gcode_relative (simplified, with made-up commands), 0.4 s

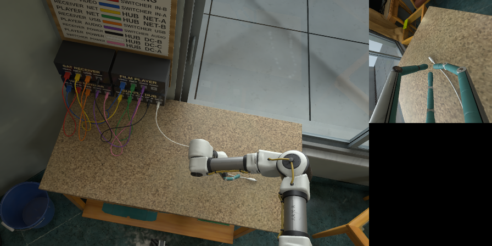R 504 -160 86, 1 -73 -69, -4 69 -73, 17, tips 0 -15 200, 13 8 200, -13 8 200. Base. Camera 43 148 1419, 45 -2 -89, 12 -99 8

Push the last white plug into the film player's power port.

G91 G1 X-2.1 Y-8.3 Z-26.6 A-0.8 B-1.0 C-3.9 S17.4
